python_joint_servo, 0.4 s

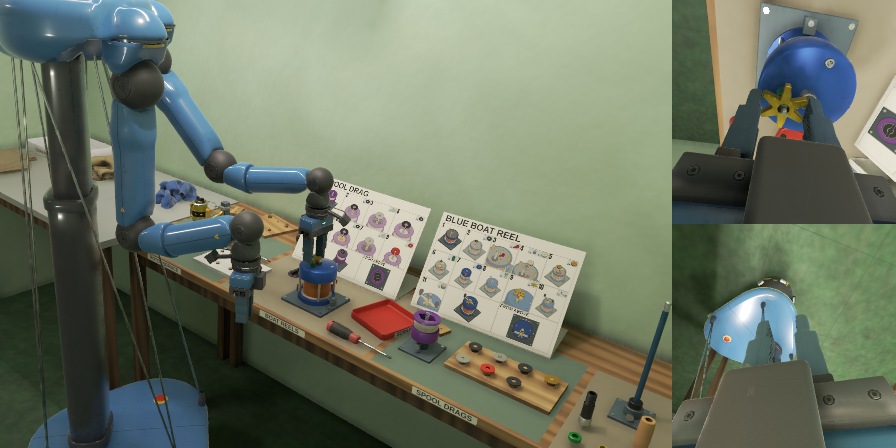R joints 34 -9 121 0 -112 -14, 317 -378 130, 0 0 -100, -35 -94 0, 24. L joints -36 35 65 0 -101 165, 533 -112 156, 0 0 -100, 78 63 0, 43. Torso joints 749. Base. Camera 210 -1619 862, 23 90 -36, 97 -21 8
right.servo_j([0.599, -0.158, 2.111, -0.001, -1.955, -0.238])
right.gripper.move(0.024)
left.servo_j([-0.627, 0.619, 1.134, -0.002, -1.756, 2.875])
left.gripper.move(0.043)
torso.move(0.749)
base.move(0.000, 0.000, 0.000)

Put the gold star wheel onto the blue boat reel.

right.servo_j([0.599, -0.157, 2.109, -0.001, -1.955, -0.238])
left.servo_j([-0.627, 0.620, 1.117, -0.001, -1.741, 2.875])
left.gripper.move(0.038)
